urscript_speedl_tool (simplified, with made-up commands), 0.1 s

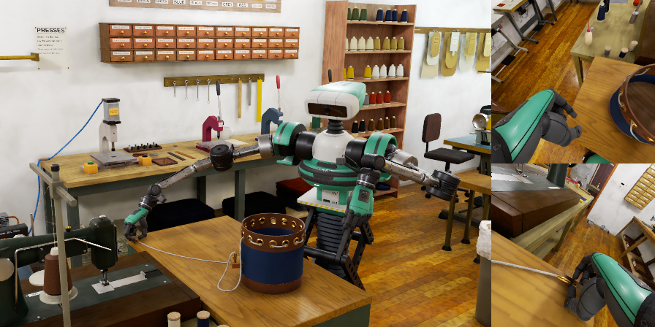R -431 857 1983, 7 98 -18, -79 -5 -61, 6, tips 17 32 106, 18 62 108, 6 43 74, -10 40 66, -22 39 60. L 334 612 1585, -28 89 37, 13 -34 93, 8, tips 15 -31 124, 15 -63 126, 7 -44 74, -10 -40 66, -22 -39 59. Base. Camera 1708, 0 25 97, 100 -2 0

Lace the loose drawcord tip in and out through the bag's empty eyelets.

right: speedl(in_tool([-0.004, 0.000, 0.004, 0.00, 0.00, 0.00]), a=5)
right: rq_move(240)
right: set_thumb([0.000, 0.000, 0.000])
right: set_index([0.000, 0.000, 0.000])
right: set_middle([0.000, 0.000, 0.000])
right: set_ring([0.000, 0.000, 0.000])
right: set_little([0.000, 0.000, 0.000])
left: speedl(in_tool([0.000, 0.000, 0.000, 0.00, 0.00, 0.00]), a=5)
left: rq_move(235)
left: set_thumb([0.000, 0.000, 0.000])
left: set_index([0.000, 0.000, 0.000])
left: set_middle([0.000, 0.000, 0.000])
left: set_ring([0.000, 0.000, 0.000])
left: set_little([0.000, 0.000, 0.000])
set_base([0.000, 0.000, 0.00])
